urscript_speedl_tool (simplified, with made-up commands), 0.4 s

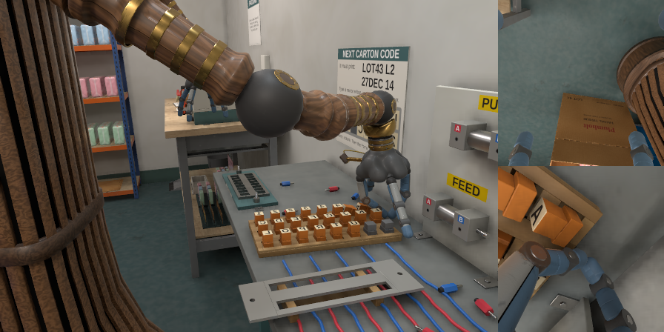R 340 428 907, 13 99 0, 99 -13 0, 0, tips 0 -4 174, 146 0 158, 0 13 179, -145 0 158. L -213 248 1605, 0 100 0, 93 0 -37, 195, tips 0 110 179, 110 0 179, 0 -110 179, -110 0 179. Base. Camera 1271, -1 30 96, 100 5 0

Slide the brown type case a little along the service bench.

right: speedl(in_tool([0.005, -0.039, -0.006, 0.00, 0.00, 0.00]), a=5)
right: rq_move(237)
right: set_thumb([0.000, -0.016, 0.007])
right: set_index([0.000, 0.000, 0.000])
right: set_middle([0.000, 0.000, 0.000])
right: set_ring([0.000, 0.000, 0.000])
left: speedl(in_tool([0.000, 0.000, 0.000, 0.00, 0.00, 0.00]), a=5)
left: rq_move(0)
left: set_thumb([0.000, 0.000, 0.000])
left: set_index([0.000, 0.000, 0.000])
left: set_middle([0.000, 0.000, 0.000])
left: set_ring([0.000, 0.000, 0.000])
set_base([0.000, 0.000, 0.000])
